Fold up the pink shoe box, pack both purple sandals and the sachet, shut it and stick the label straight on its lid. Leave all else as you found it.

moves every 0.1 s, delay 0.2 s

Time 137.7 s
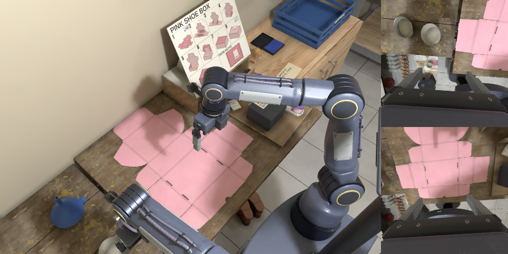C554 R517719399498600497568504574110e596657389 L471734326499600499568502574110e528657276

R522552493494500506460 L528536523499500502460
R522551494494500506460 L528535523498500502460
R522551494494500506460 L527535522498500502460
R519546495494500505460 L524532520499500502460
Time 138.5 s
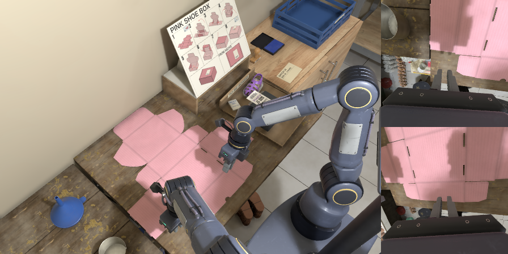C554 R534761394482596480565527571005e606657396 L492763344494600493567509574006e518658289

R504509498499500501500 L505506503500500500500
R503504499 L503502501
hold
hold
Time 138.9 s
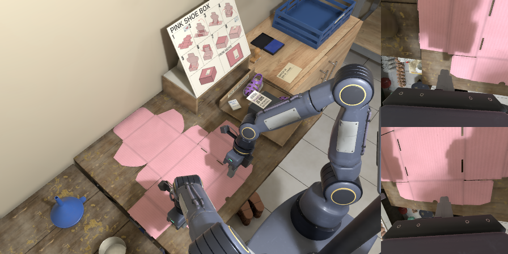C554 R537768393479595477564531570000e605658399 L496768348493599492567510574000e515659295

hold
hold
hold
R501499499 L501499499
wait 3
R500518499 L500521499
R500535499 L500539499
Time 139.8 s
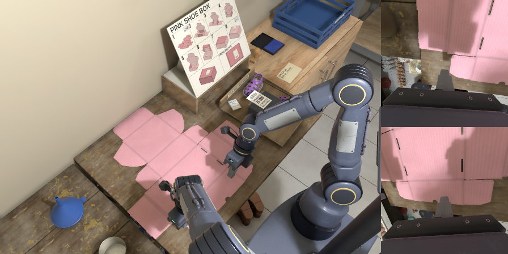C554 R537768393479595477564531570000e605658399 L496768348493599492567510574000e515659295

R500536500 L500537499
R501521500 L502518501
R502508498 L505504503
L508501506
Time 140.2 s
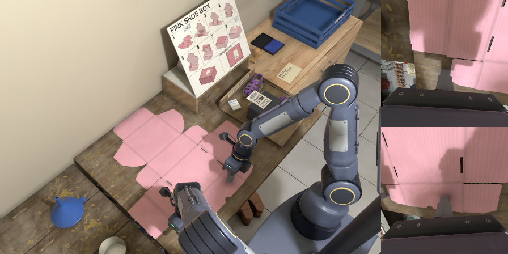C554 R536779393480595477564531570000e596661402 L495780348493599492567510573000e510662302

L507497506501500500500
R502504498 L505492504502500498500
L505483505506500495500
L507477508509500493500
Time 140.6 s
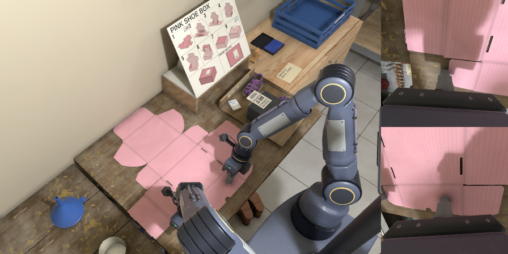C554 R536780393479595478564531570000e596661403 L497781349493599492567511574000e509662304

L512474513511500491500
R501504498499499500500 L517474518513501489500
L523479525514501487500
L528486530515500487500
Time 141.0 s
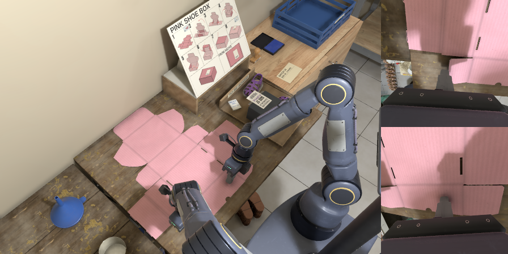C554 R536780393479595478564530570000e596661403 L499773351501600501567498574000e513660295

L529497531512500489500
L527506528508500493500
L525514526504500496500
L520520521
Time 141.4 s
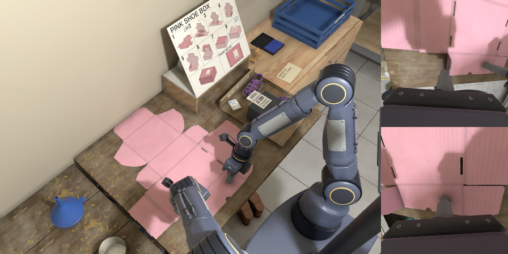C554 R536780393479595477564531570000e596662403 L508767362517597519565474572000e513660292

R501502498 L516526516
R503499500500500499500 L512528511
R512492510504500496500 L507519505
R523486522509500492500
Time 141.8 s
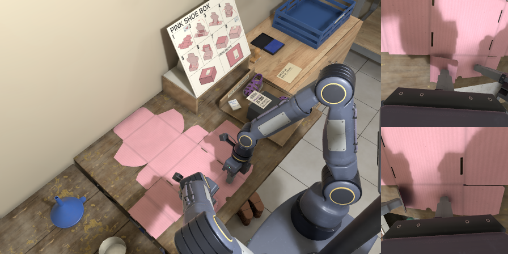C554 R536780393479595477564531570000e596662403 L517775371520595522564470571000e507664303

R533487534513500489500 L502505500
R540493543515500486500
R542502545516500485500
R539508542515500486500
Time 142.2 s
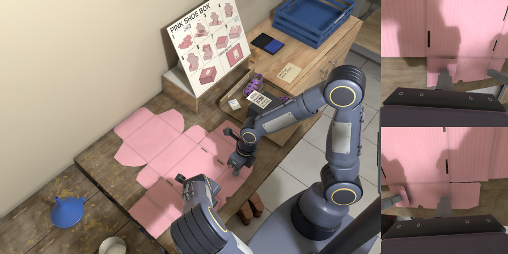C554 R544776401488599488566517573000e601658398 L518779372520595523564470571000e506665306

R525507526510500491500
R511503511
R503500502
R501499500501500499500
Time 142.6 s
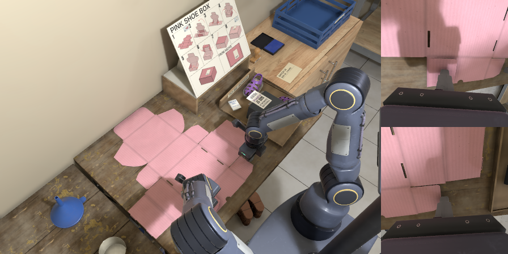C554 R558778417505600506567492574000e600658395 L518779372520595523564470571000e506665306

hold
hold
R500506499
R499511498
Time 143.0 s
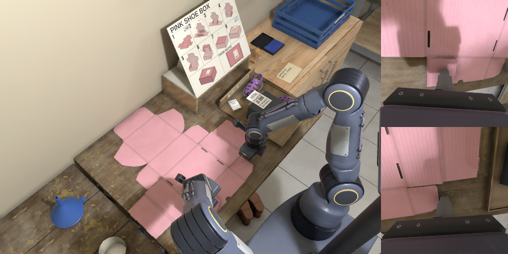C554 R559778417507599508567490574000e599658395 L518779372520595523564470571000e506665307

R497509495
R495502493
R495497494499500501500
R496492495497500502500
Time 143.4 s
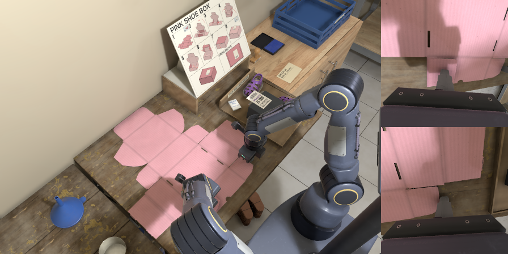C554 R558781417507599508567489574000e596658395 L518779372520595523564470571000e506665307

R495483494495500505500
R492477491492500508500
R487474486489500511500
R483474481487500513500
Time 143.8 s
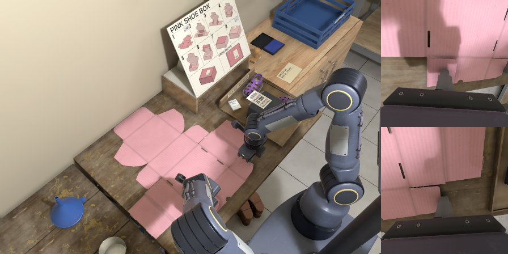C554 R558778416506600505567492574000e599658395 L518779372520595522564470571000e506665306

R476479474486500514500
R471487469486500514500
R471498468488500511500
R474506471492500508500
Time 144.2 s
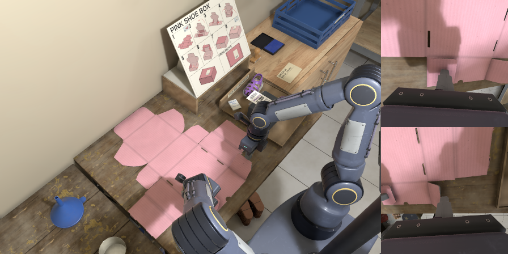C554 R552767410491599489567514573000e612656397 L518779372520595522564470571000e506665307

R478515475496500504500
R482520479
R486523483e469506501
R491521489e474506501 L501503499
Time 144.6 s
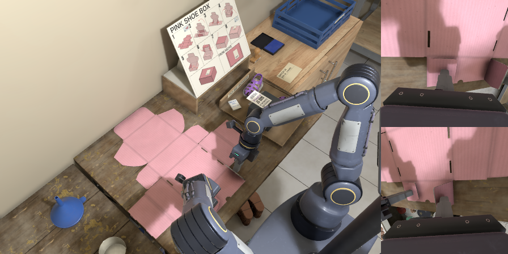C554 R541770398480595478564530570000e606658399 L518779372520595523564470571000e506665306

R502504501501499499500 L495491493499500501500
R513485514503500498500 L486479484497500503500
R521476532505500496500 L471473476495500505500
R521479546506500494500 L458476475494500506500
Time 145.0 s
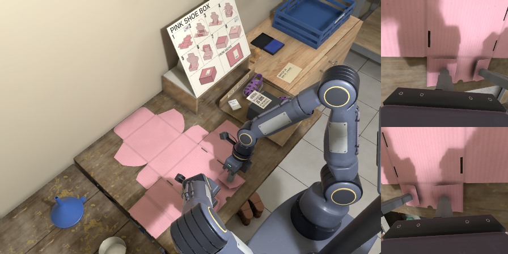C554 R537777394481595478564530571000e597660399 L517778372520596522564470571000e506664305

R500486555505500495500 L445485490494500506500
R476494554503500497500 L440493509494500505500
R454501542500500500500 L440500523493500505500
R443503529498500502500 L442503528493500507500
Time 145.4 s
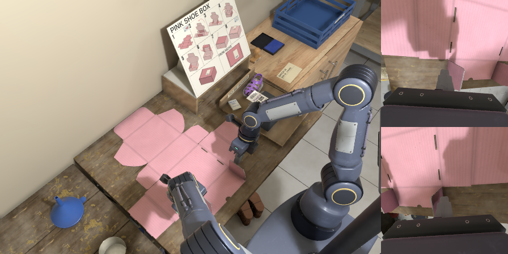C554 R543768411486598485566521572000e604658399 L501768364513598515566480573000e510662297

R438504520497500503500 L444504529492500508500
R438504517497500504500 L446503529492500508500e479526540
R442503516497500504500 L449503528493500508500
R449502514497500504500 L455503525494500507500
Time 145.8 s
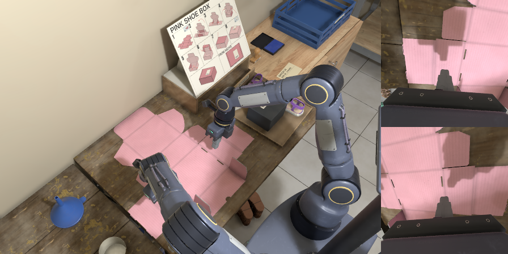C554 R521769425485597482565523572000e587666406 L476769374505600505567493574000e501669311

R461502511498500503500 L467502519495500506500
R469502508498500503500 L474502515496500505500
R481501505 L483501510
R489500503 L490500506499500502500
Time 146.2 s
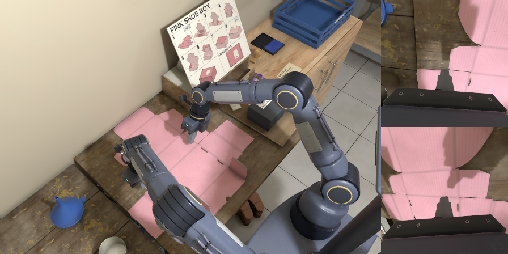C554 R499771431481596478564529571000e572678411 L457771384496600495567507574000e495679325

L496499502
R499499500500500501500
hold
hold
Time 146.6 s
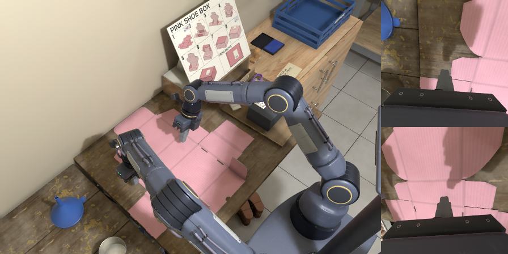C554 R493771432480595477564531571000e568682412 L452771387493599492567510574000e494683329

R501514500 L502516500
R501527500500501500500 L503530501500501500500
R501528500 L503528501
R501518500 L502514501
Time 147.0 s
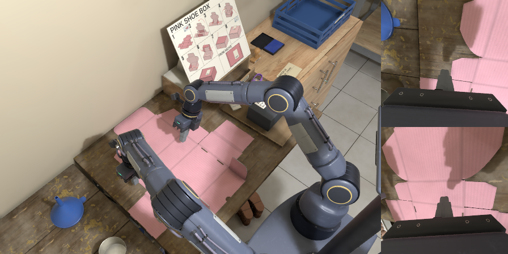C554 R493773432479595477564531571000e568683413 L452773387493599493567510574000e493683330

R502508500 L505505503
L507500506
L507497506500500499500
L505492504502500498500
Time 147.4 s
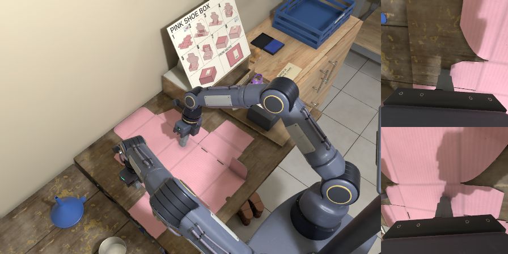C554 R493780433478595477564531570000e567686415 L453781388492599492567511573000e492686332

L505483504505500495500
L508476507508500493500
L512474512511500490500
L517474518513500488500
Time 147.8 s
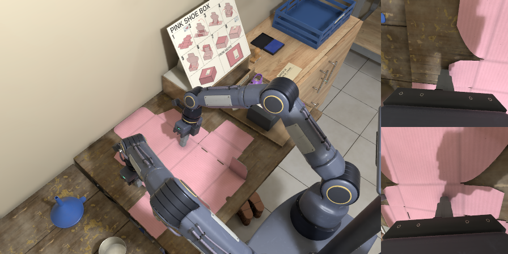C554 R493780433479595477564531570000e567686415 L454778389495600494567507574000e492685331

L524478525514500487500
L529485530514501487500
L531498532512501489500
R501505498 L527506529508500493500
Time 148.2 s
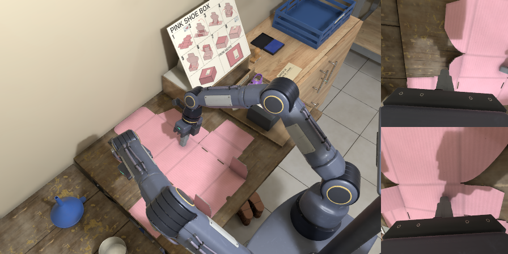C554 R493780433479595478564531570000e567686415 L459768395510599511566486574000e491683325

L524514525504500497500
L521520521502500499500
R501503498 L516526516
R503499500501500499500 L512530511
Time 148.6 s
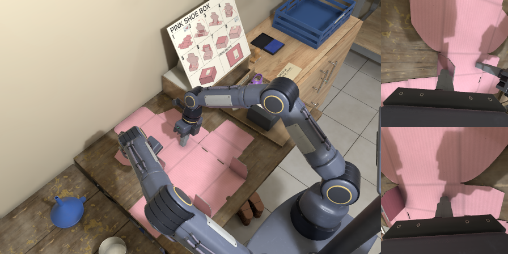C554 R493780433479595477564531570000e567686415 L470770407520595522565470570000e489686328

R512493510504500496500 L507520506
R524487522509500492500 L503507501
R534486535513500489500
R540492542515500486500
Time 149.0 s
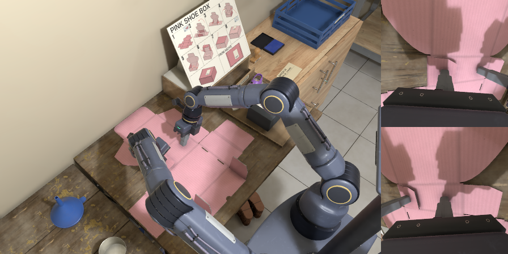C554 R495779434481596479565528571000e567685414 L475779412520595523564469570000e489690332

R541503544515500485500e493500492
R539509542515500486500
R525507526510500491500
R511503510
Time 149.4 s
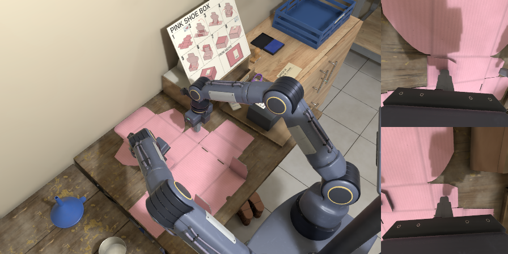C554 R509776451498600499568502574000e567682411 L475779412520595523564470570000e489690333

R502500501501500499500
hold
R500500500
R500505499
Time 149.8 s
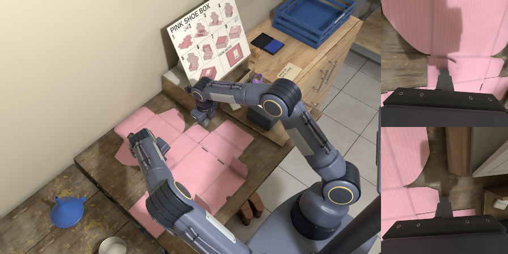C554 R516778457507600508567490573000e566682409 L475779412520595523564470570000e489690333

R499510498
R496509495
R495502493
R494497493499499501500
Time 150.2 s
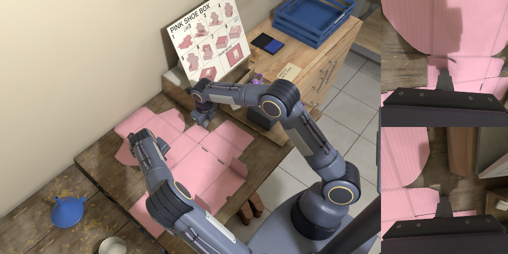C554 R515781457507599508567490573000e565683410 L475779412520595523564470570000e489690333

R495492493498499502500
R494484492495500505500
R491477489491500508500
R487474485488500511500
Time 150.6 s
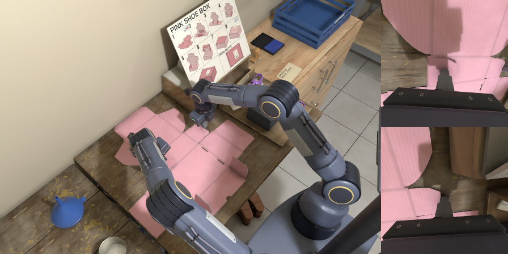C554 R515780457507599508567490573000e565683409 L475779412520595522564470570000e489690333

R482474480487500513500
R475479472486499514500
R470486466485499514500
R470500466488499511500
